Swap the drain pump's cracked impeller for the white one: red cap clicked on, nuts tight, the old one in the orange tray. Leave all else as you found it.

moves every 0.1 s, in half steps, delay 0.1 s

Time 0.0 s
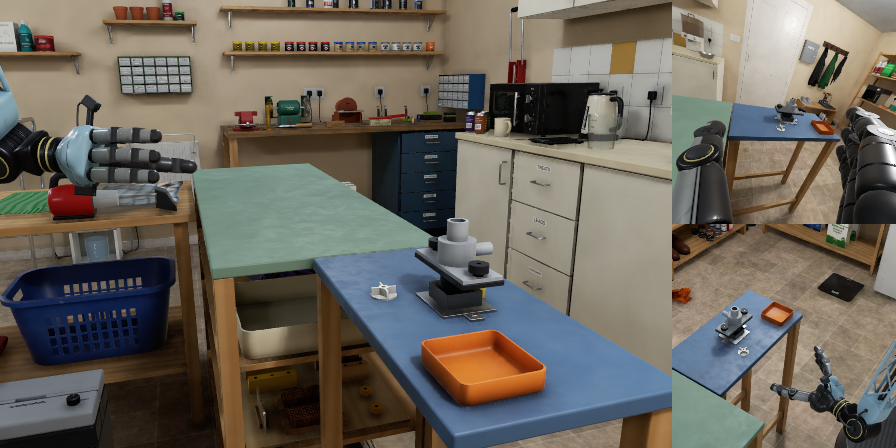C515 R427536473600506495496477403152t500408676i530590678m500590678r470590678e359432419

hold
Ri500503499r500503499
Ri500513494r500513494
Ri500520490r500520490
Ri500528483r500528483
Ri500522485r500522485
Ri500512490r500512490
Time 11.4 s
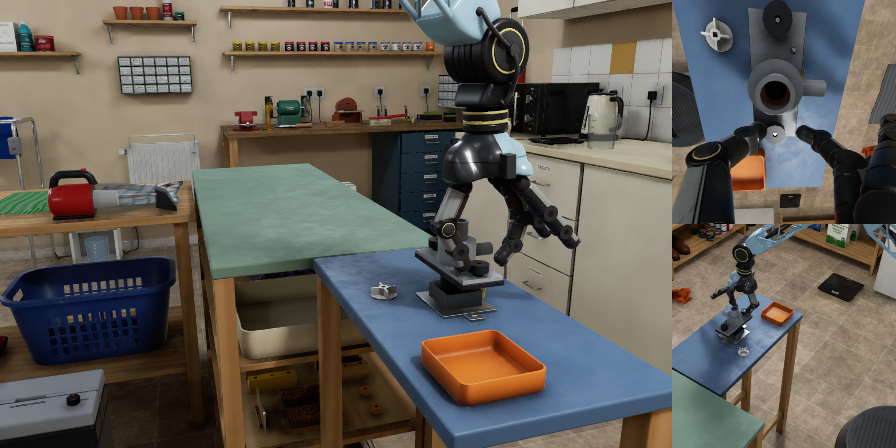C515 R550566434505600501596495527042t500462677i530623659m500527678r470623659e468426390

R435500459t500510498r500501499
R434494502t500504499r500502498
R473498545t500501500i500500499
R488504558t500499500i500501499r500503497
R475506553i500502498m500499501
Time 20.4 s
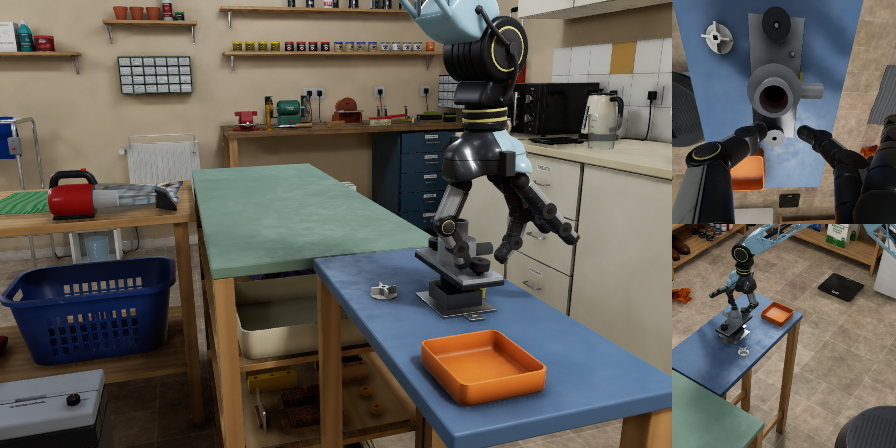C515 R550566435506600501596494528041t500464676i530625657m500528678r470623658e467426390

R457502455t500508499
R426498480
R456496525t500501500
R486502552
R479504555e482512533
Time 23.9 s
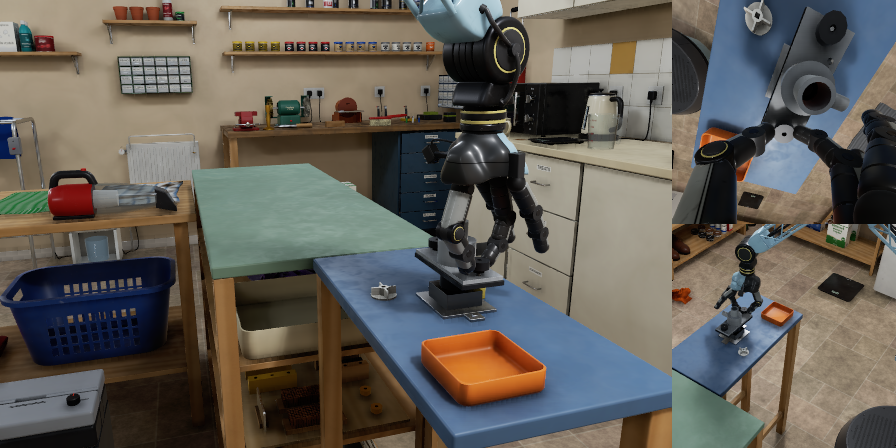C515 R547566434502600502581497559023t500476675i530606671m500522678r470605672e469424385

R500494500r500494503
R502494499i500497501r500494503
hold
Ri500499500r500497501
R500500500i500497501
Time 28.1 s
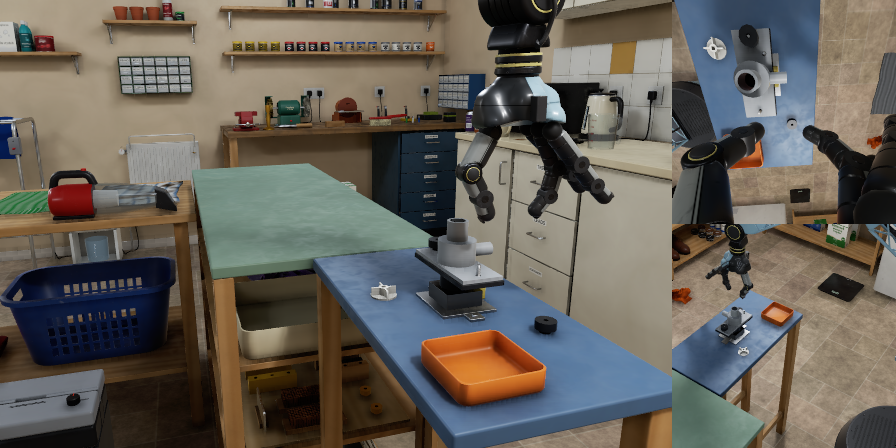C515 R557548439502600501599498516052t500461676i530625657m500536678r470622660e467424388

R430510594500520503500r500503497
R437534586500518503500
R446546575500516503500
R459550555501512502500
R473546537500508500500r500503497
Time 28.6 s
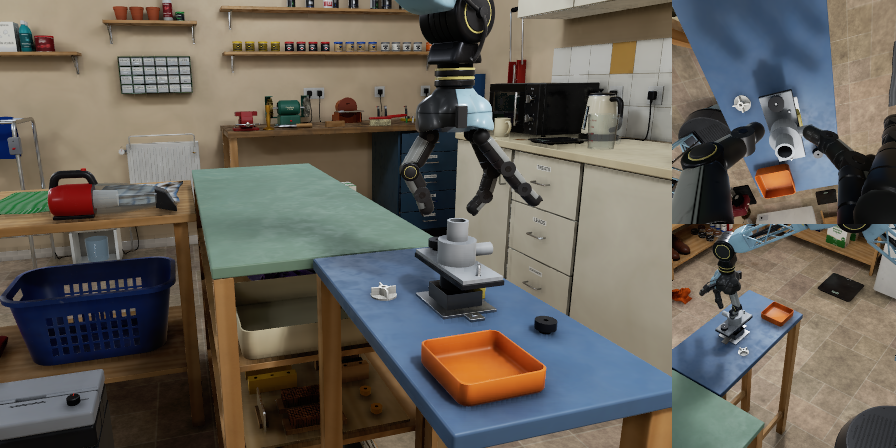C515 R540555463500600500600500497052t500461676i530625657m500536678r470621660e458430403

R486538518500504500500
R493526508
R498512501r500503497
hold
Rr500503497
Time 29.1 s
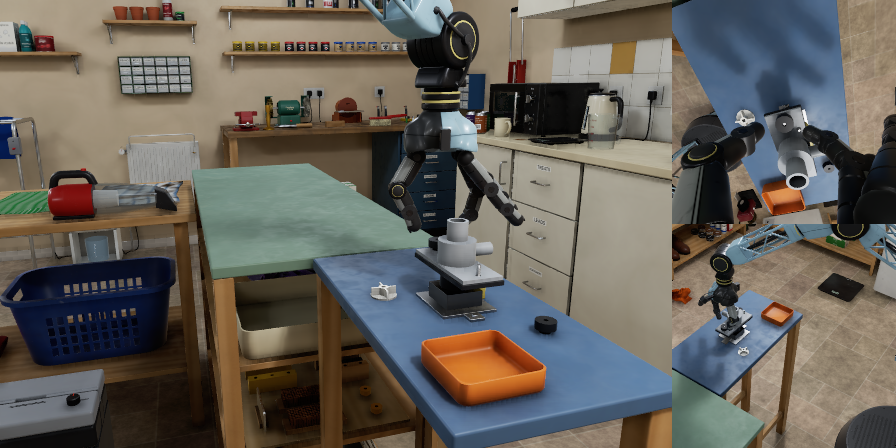C515 R538561466500600500600500496052t500461676i530625657m500536678r470619662e458434406

Rr500503497
R499502498500502500500t500502500m500498500r500506495
R500512500t500505500m500495500
R502522499
R502526499t500505500m500495500r500503497
R500522500t500505500m500495500
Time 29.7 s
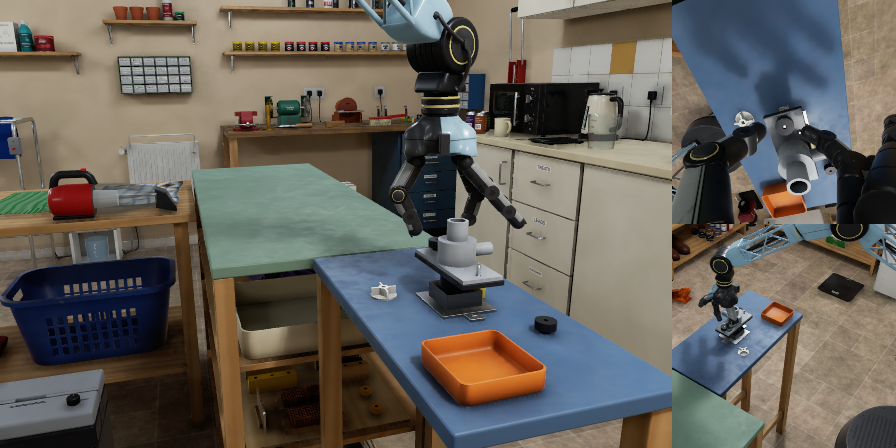C515 R538563466500600500600500495045t500465676i530625657m500533678r470623658e458435406

R500516500t500505500m500495500
R500510500t500505500m500495500e498506507
Rt500505500m500495500
Rt500505500m500495500
R502500499500498500500t500505500m500495500
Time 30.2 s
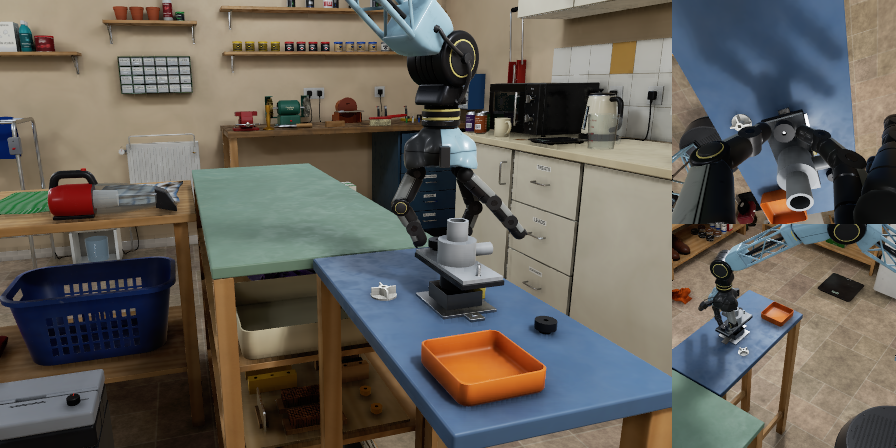C515 R538567466500600500600500495031t500471676i530625657m500526678r470624657e459437408

R502500499500492500500t500505500m500500499
R500500500500470500500t500505500m500501500
R500500500500444500500t500510497i500497503m500483494r500497502
R502500499500428500500t500520492i500493506m500465485r500493506
R500500497500424500500t500529486i500493506m500453475r500493506
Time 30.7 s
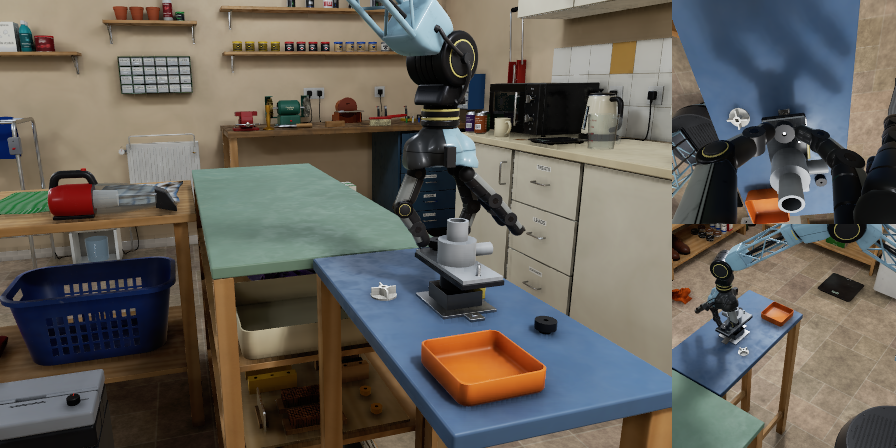C515 R538567466500600500599500517024t500476676i530624657m500524678r470624658e461436406

R500500497500424500500i500492506m500456476r500492506
R502498499500426500500t500530485i500492506m500456475r500492506
R502498499500426500500t500529486i500492506r500492506
R502498499500430500500i500492505r500492505
R503498500500456500500i500492505r500492505
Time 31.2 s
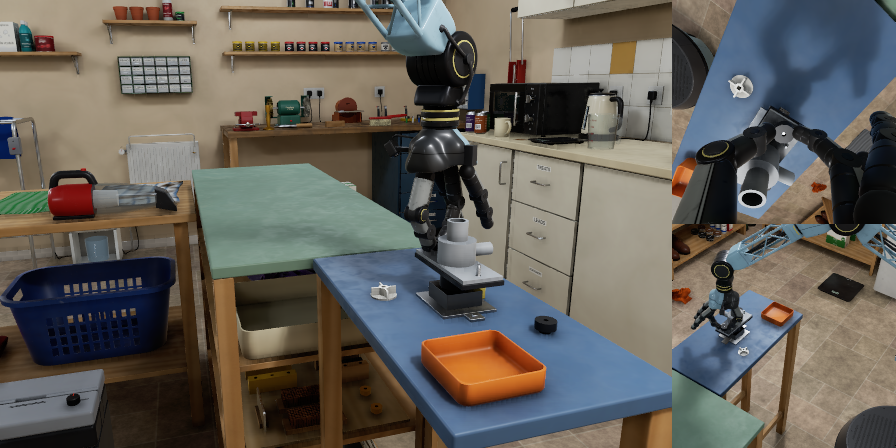C515 R538568466500600500558500581021t500477675i530612667m500521677r470611667e468435398

R503498500500484500500i500492505r500492505
Ri500492505m500456476r500492505
Ri500492504r500492504
Rt500523490i500496502m500465483r500496502
Rt500508497i500502499m500487496r500502499
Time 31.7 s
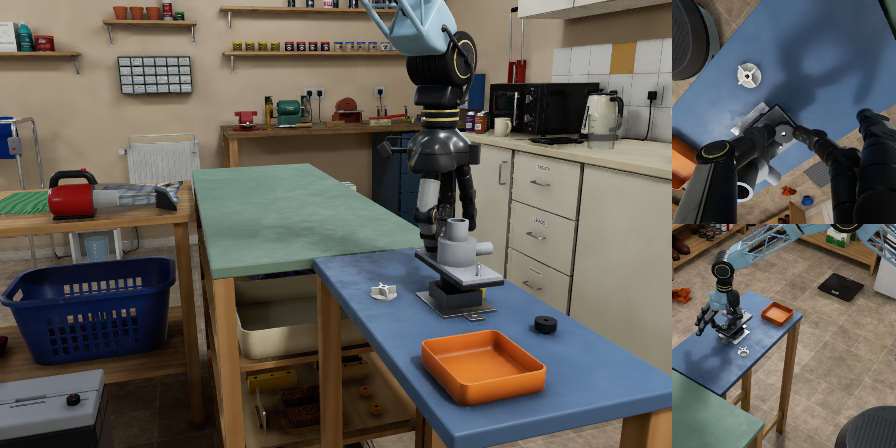C515 R538568466500600500547500588021t500477675i530601674m500521677r470600674e469435398

Rt500499500i500506497m500500501r500506497
Rm500501500
hold
Rt500500499m500500499
Rt500498499m500502499
Rt500495500i500507496m500505500r500507496
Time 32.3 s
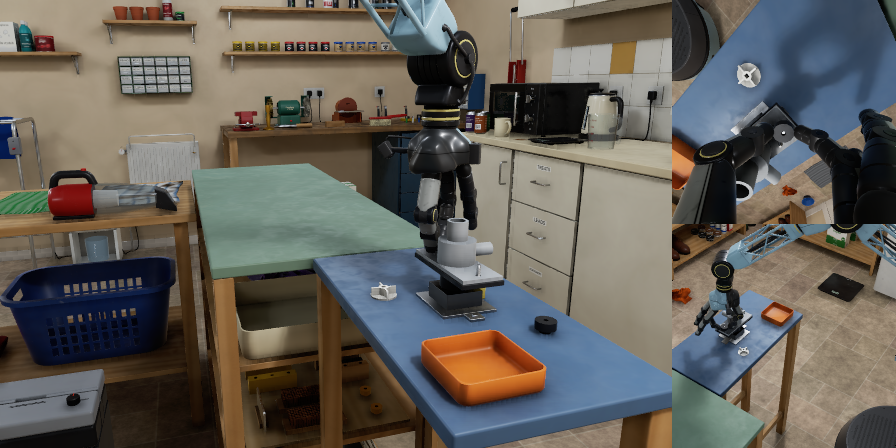C515 R538567466500600500547500588026t500474676i530604672m500523678r470604672e469435398

R500500500501506502500t500495500i500513491m500505500r500514491
R499500498501540502500i500514490r500514490
R500500500500576500500t500498500i500512491r500511492
R507498522502590496500i500509493
R516496548504586492500r500504497
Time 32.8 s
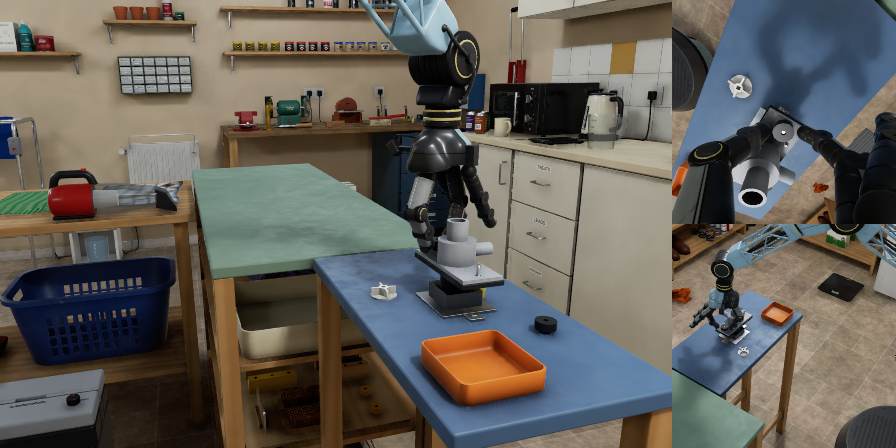C515 R538567466500600500576500565036t500469676i530621661m500528678r470617664e467435400

R519498546506572491500t500501500i500503497r500505496
R510500500504542495500t500504500r500505496
R506498454r500504496
R519494441i500503497r500503497e502476479
R522496446i500504496e503480480
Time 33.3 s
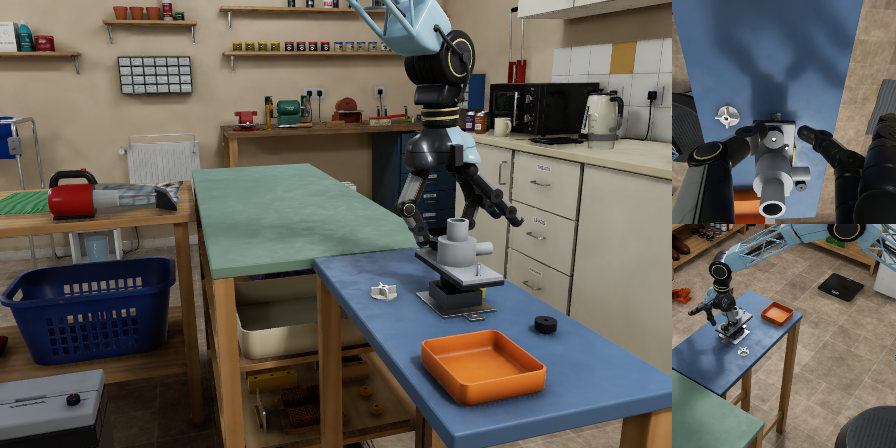C515 R541567466505600502596495527042t500463677i530622660m500528678r470623658e461436405

R483498453t500508498e483462480
R443498467499498498500t500510498e467454485
R447498509t500504499e472482506
R475504546t500501500e485514524
R476508555t500499500m500498500e485518526
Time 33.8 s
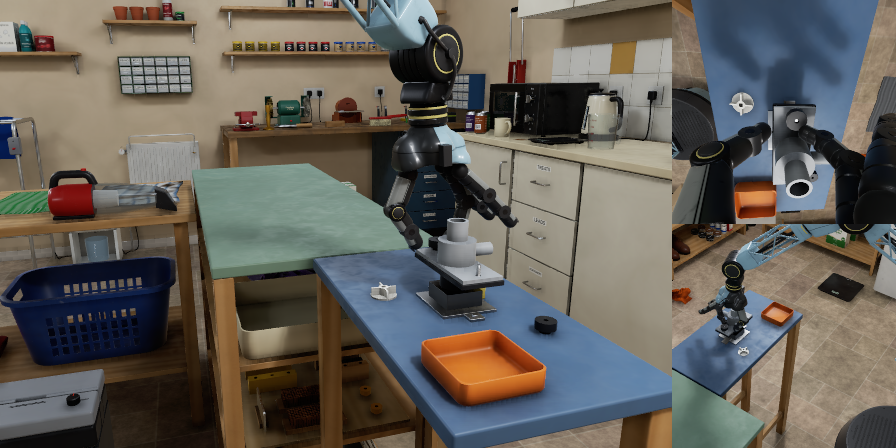C515 R535566462507600502596493526038t500471676i530622660m500532678r470624657e457429402

R472506550e489520526
R521502549m500492500e518544524
R569502533t500499500m500493499
R558504487m500498500
R520498450m500501500
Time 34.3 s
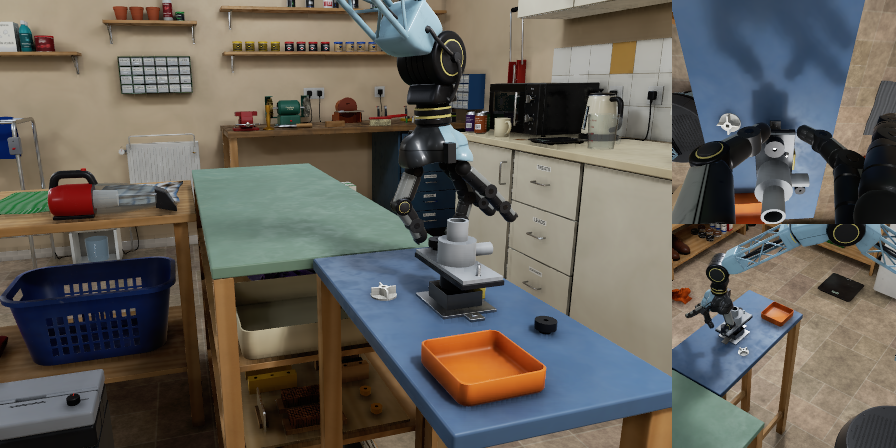C515 R541568472505600501596495527035t500469676i530622660m500527678r470624657e460439408

R516492444
R523496443
R486500448t500506499
R444498464t500509499
R447498509t500504499
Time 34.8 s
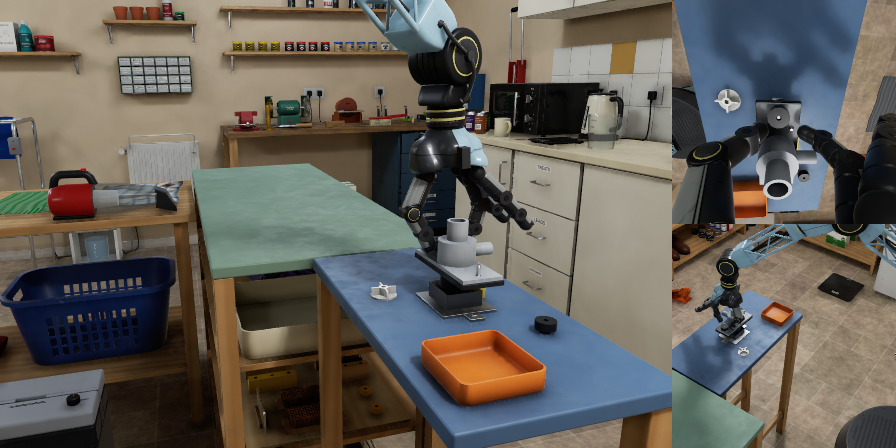C515 R539567460506600502596494527038t500468676i530622660m500528678r470624657e461432402

R474502549t500501500
R476506558
R474504552m500494499
R523500548m500491499
R569500533m500493499
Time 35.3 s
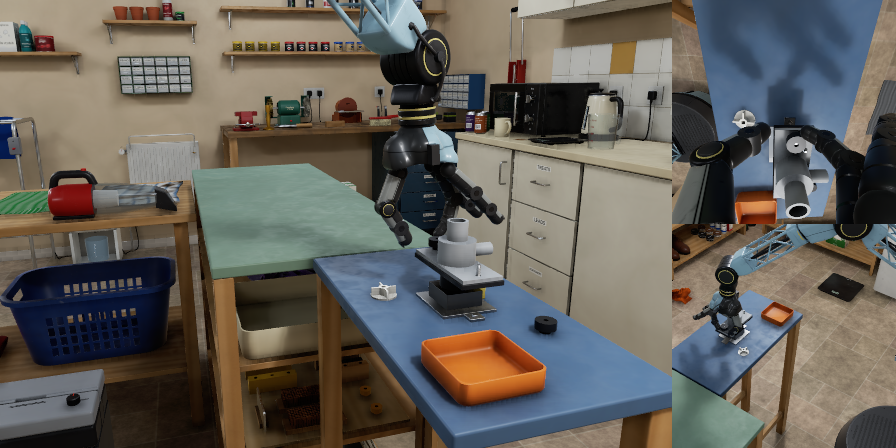C515 R532566470506600501596494527037t500470676i530622660m500531678r470624657e455432406

R558504487m500499500
R522498449
R517492443
R523496443m500501500
R485500449t500506498
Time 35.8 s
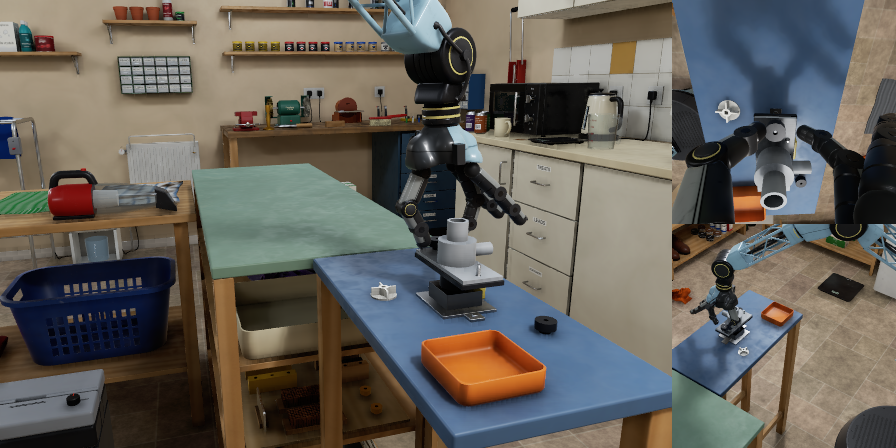C515 R541567465506600502596494527042t500463677i530622660m500528678r470624657e461436405

R442498465t500508498
R448498511t500504499
R476502548t500501500
R474506559
R471504551m500495499
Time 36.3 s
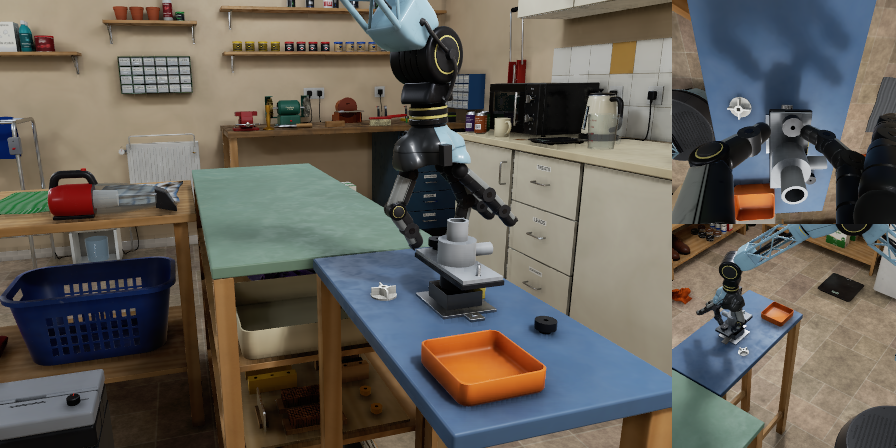C515 R534567466506600502596494527042t500470676i530622660m500535679r470624657e456431405

R521498549m500491498
R571500532
R559504489m500499500e529524496
R520500450e510484480
R517492443e508474474
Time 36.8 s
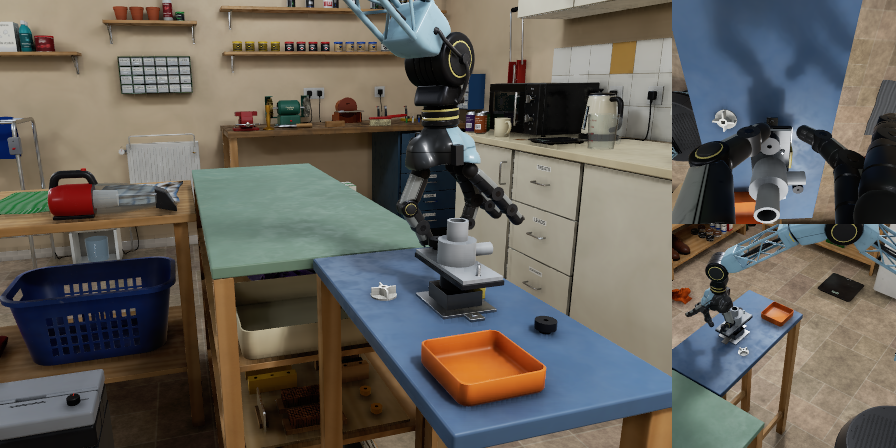C515 R540567470505600501596494528037t500468676i530622660m500528678r470624657e460437406

R523496443e509478476
R486500448e488462477
R443498467t500508498e467454485
R448496511t500504499e470482507
R475502546t500501500e483514525
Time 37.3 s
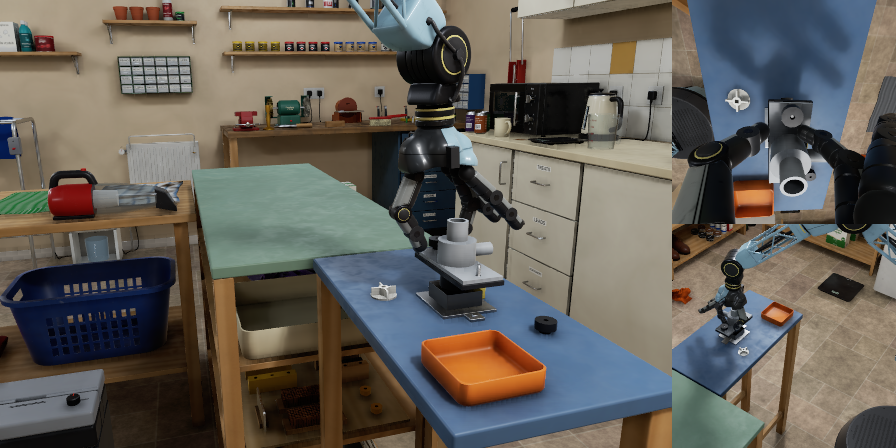C515 R535566459506600502596494527036t500469676i530622660m500528678r470624657e458429402

R474506556e483518527
R472504553
R523500551m500491498
R569500533m500492499
R558504487m500498500
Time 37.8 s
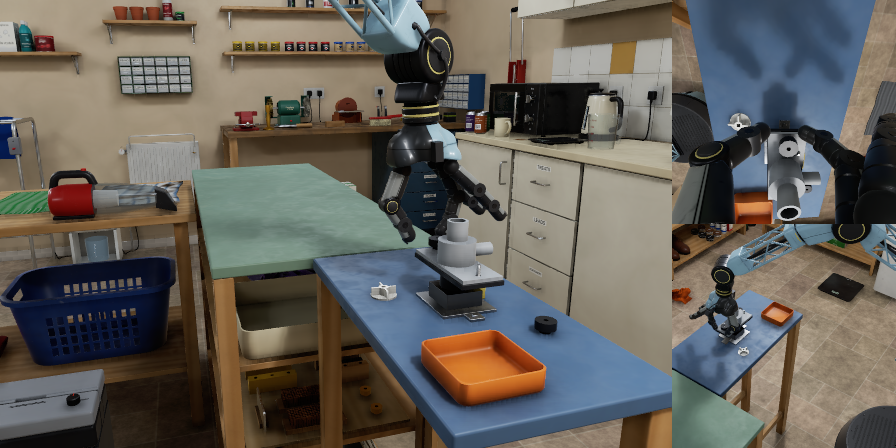C515 R536566473506600501596494527036t500469676i530622660m500528678r470624657e456435408

R522498449m500501500
R516492444
R523498443
R486502448t500506499
R445498466t500508498
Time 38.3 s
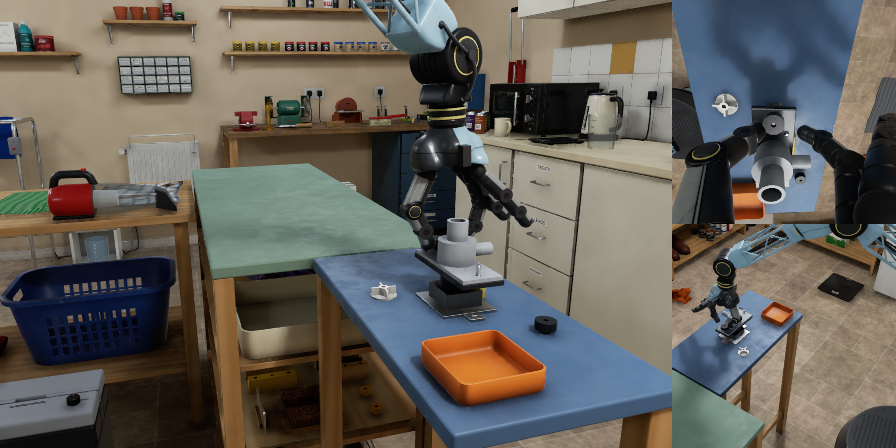C515 R542567462506600502596494527040t500465677i530622660m500528678r470624657e461435404

R448496511t500504499
R475500546t500501500
R474504556
R474504552m500494499
R523500551m500491499
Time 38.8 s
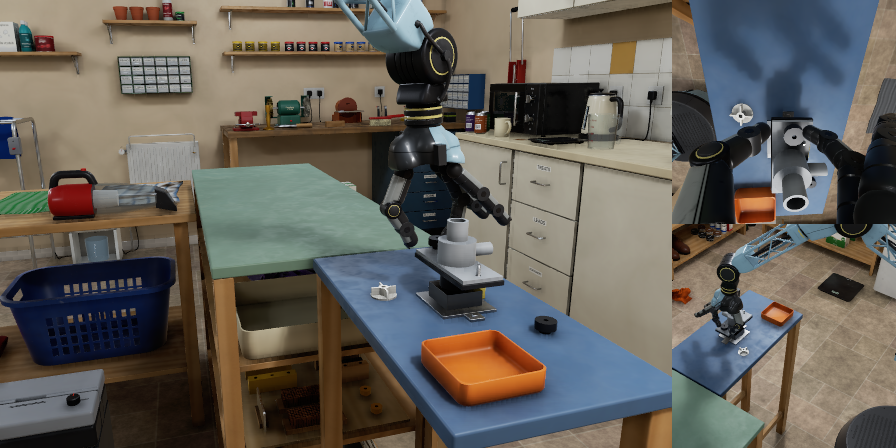C515 R532566468506600502596494527043t500470676i530622660m500536679r470624657e456431405

R571500542m500492499
R561502522m500498500
R521500505m500501500
hold
hold
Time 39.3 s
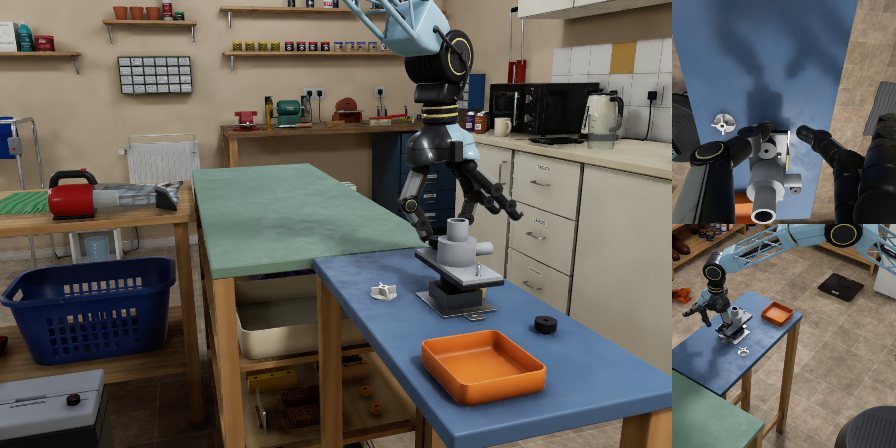C515 R541566475506600501596494528035t500470676i530622660m500527678r470624657e461440409

hold
hold
R502498499
hold
hold
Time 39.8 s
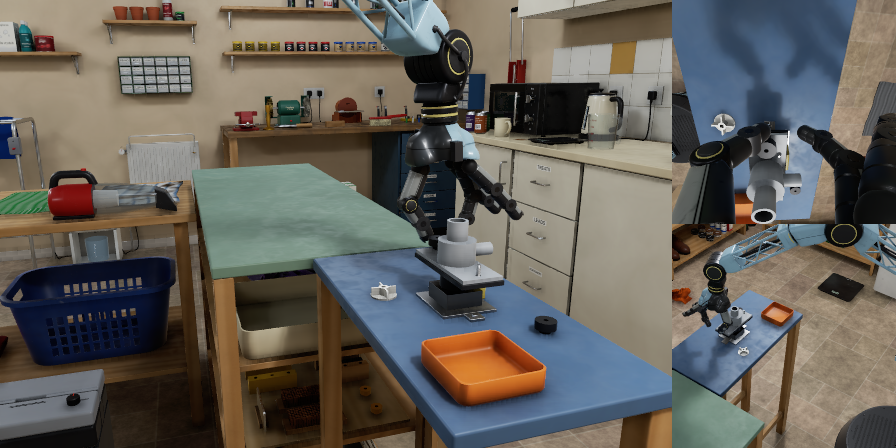C515 R542566474506600502596494528036t500470676i530622660m500528678r470624657e461440408

hold
R496498471
R496498444
R512498439
R527500443500500500500
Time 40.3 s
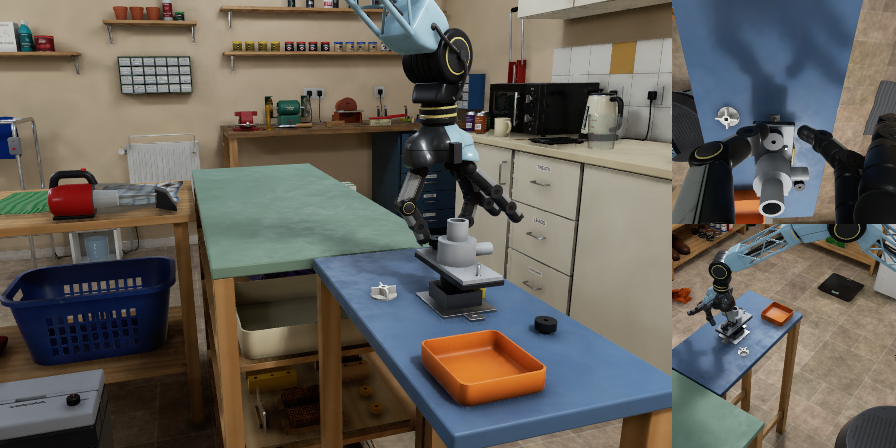C515 R540566467506600502596494527041t500465677i530622660m500528678r470624657e461435405

R493500450
R449498461t500508498
R444496502t500504499
R472498543
R479504555t500500501
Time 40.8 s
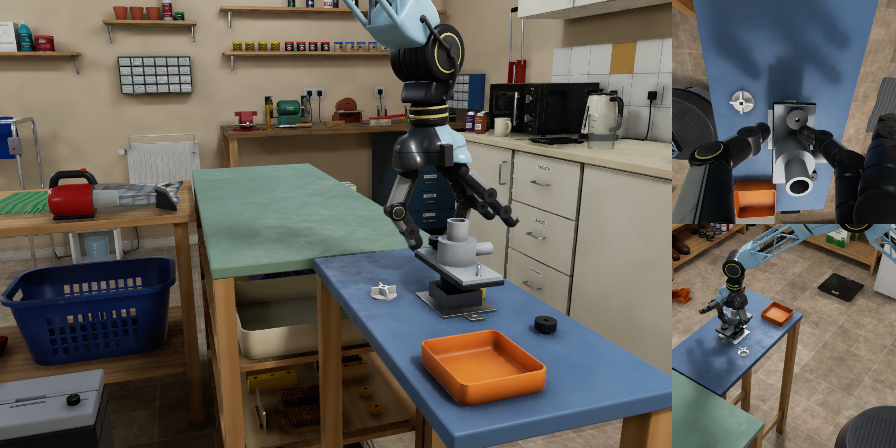C515 R535566461506600502596493527038t500470676i530622660m500531678r470624657e458428401

R468504554t500499500m500495500
R510502550m500492499e506540528
R565502541m500491499e535560524
R566504498m500497500
R527500455m500501500
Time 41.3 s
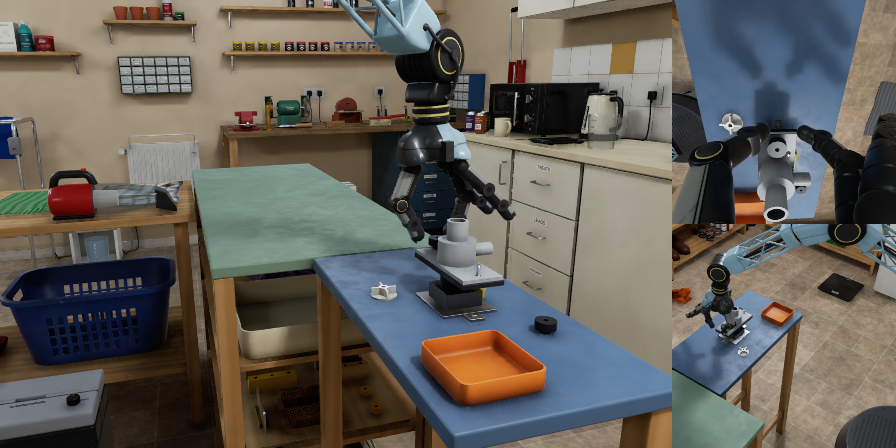C515 R540566473506600501596494527035t500469676i530622660m500527678r470624657e458437408

R513492443m500501500
R524496442t500503500m500501500
R495502449t500506499
R448500459t500509499
R444496502t500505499
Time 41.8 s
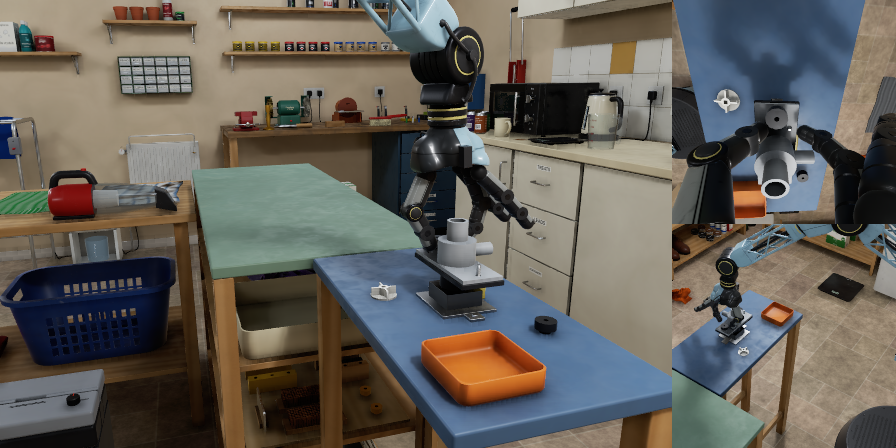C515 R540567460505600502596494527037t500468676i530622660m500528678r470624657e461432402

R472496543t500501500
R477504557
R468504554t500499500m500495499
R510500550m500492499
R567500540m500491498
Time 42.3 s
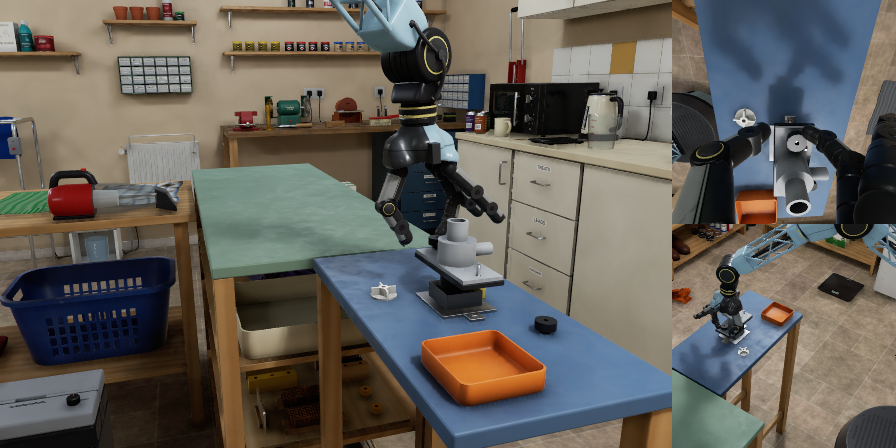C515 R531566470506600502596494527039t500470676i530622660m500532679r470624657e455431406

R566504498m500497499
R526500454m500500499
R513492443m500501500
R526496441
R495502449t500505499m500501501
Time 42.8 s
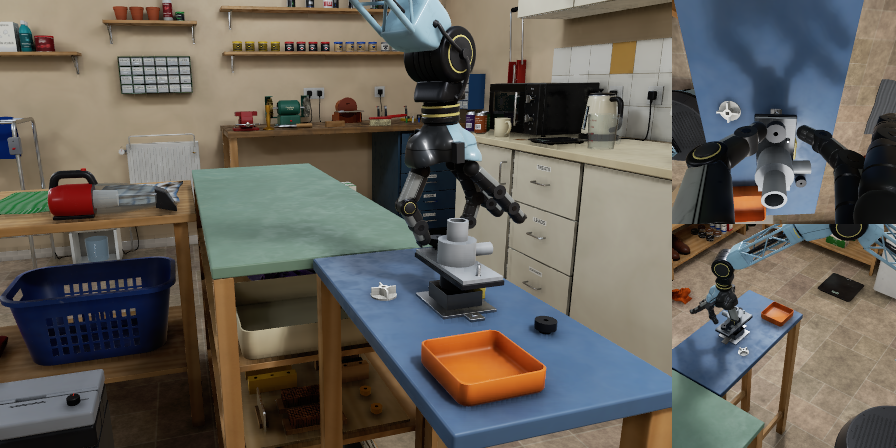C515 R541566465506600502596494527041t500463677i530622660m500528677r470624657e461435405

R449500461t500508498
R444496502t500505499
R472498543t500501500
R477504557
R466504552
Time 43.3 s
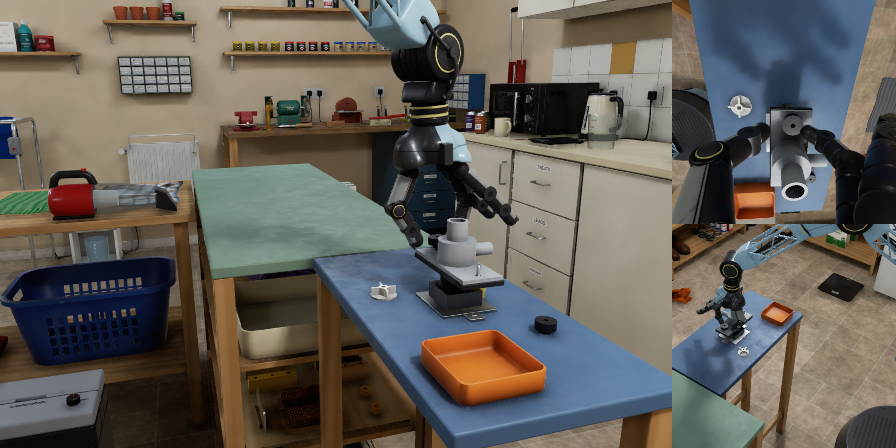C515 R534566466506600502596494527041t500470676i530622660m500534679r470624657e456430404

R510500547m500493498
R569500539m500494499
R566504498m500499500
R526500454e513490483
R513492443
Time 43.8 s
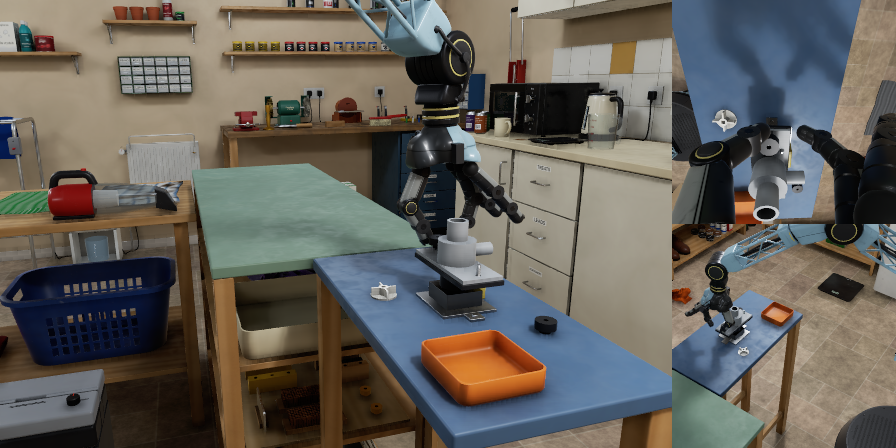C515 R541567471505600501596495528036t500468676i530622660m500528678r470624657e461438407

R526498444
R491502454t500505499
R446500463t500508498
R442498503t500504499
R477498542t500501500
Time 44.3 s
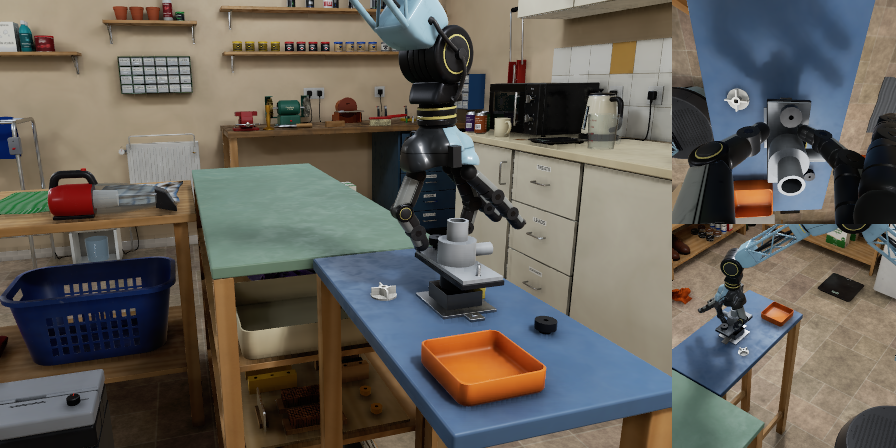C515 R535566459506600502596494527036t500469676i530622660m500528678r470624657e459429401

R501504559
R501504552498502501500
R511502512498518504500m500496499
R522502476499534506500m500499500
R519504471501526504500
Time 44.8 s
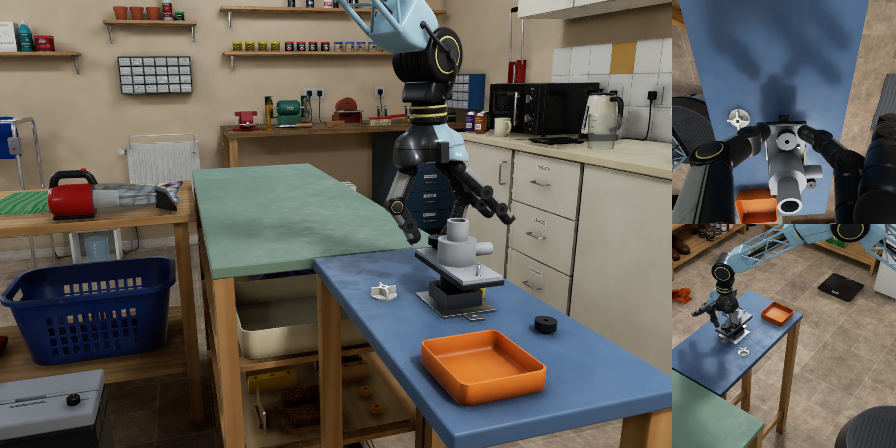C515 R537566467504600500599496515035t500470676i530622660m500528678r470624657e458435407

hold
hold
R500498503500500500500
Rt500502500i500503497m500497500
R500500500t500505500m500494500
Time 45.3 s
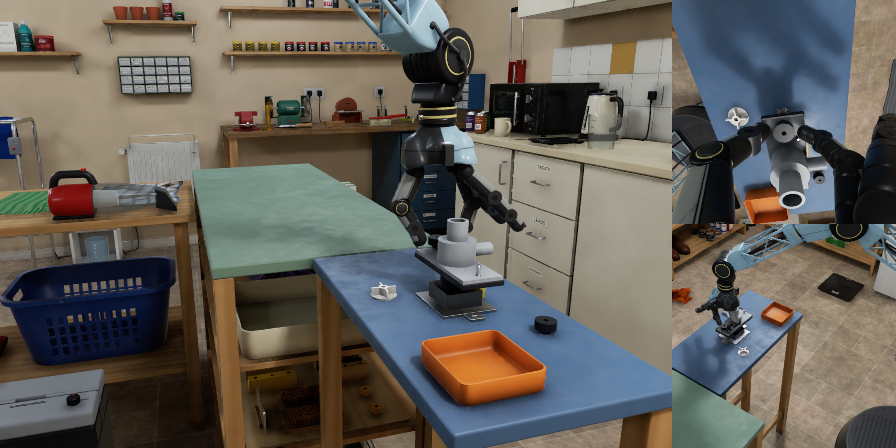C515 R538566466503600501599497511036t500470676i530622660m500529678r470624657e459435406

Rt500505500
Rt500505500m500494500
Rt500505500m500499500
Rt500503499m500494498
Rt500508497i500500499m500486495r500494505
